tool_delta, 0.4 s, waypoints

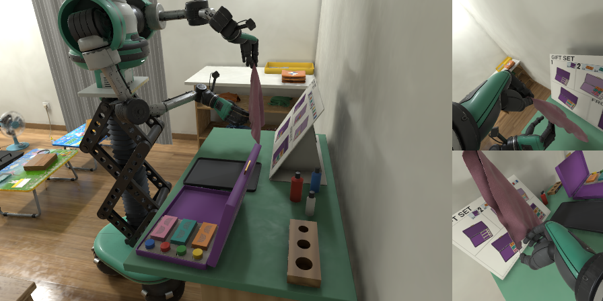R 77 429 1200, 88 44 15, 16 1 -99, 23, tips 15 27 124, 21 66 125, 4 66 125, -13 67 122, -28 68 109. L 97 214 1150, 22 96 16, -60 26 -76, 0, tips 13 -41 125, 21 -50 126, 4 -50 126, -13 -47 122, -27 -49 110. Base. Camera 1358, -1 45 90, 100 2 0

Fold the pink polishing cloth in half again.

R500500500500500500501t500500500i500500500m500500500r500500500l501501500 L500500500t504481493i499511496m501506497r500500500l500500500 B500500500
